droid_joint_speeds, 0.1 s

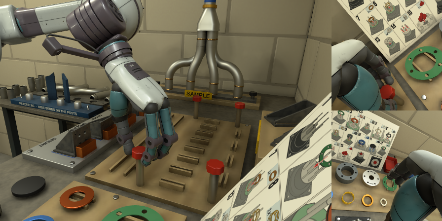R joints 137 34 -72 101 71 -97 63, 774 -60 322, 0 0 -100, 100 -1 0, 119, tips 21 -14 152, 30 130 154, 6 130 155. L joints -38 128 69 99 66 -64 67, 854 284 77, 0 0 -100, -98 -20 0, 29, tips 22 -33 153, 33 -82 155, 9 -82 154. Torso joints 323. Base. Camera 1164 32 295, -66 68 -33, 71 70 2

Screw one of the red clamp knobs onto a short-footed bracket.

[0.00, 0.00, 0.00, 0.00, 0.00, 0.00, 0.00, 0.00, 0.000, 0.000, 0.000, 0.000, 0.000, 0.000, 0.000, 0.000, 0.000, 0.00, 0.00, 0.00, 0.00, 0.00, 0.00, 0.00, 0.83, 0.000, -0.011, 0.000, 0.000, 0.017, 0.000, 0.000, 0.017, 0.000, 0.000, 0.000, 0.000, 0.00]
